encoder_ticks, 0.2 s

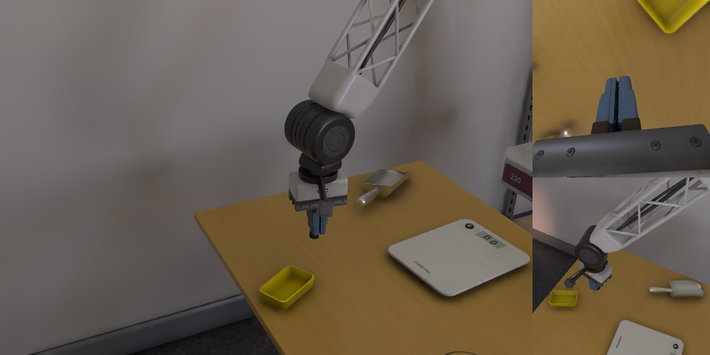R joints -6 22 24 98 0 37 -72, 828 83 82, 0 0 -100, 98 -20 0, 1. Camera 1320 921 704, -37 -80 -47, -90 43 -1
1981,2295,2316,3161,2048,2471,1226,1

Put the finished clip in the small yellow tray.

1961,2330,2303,3113,2050,2495,1244,0
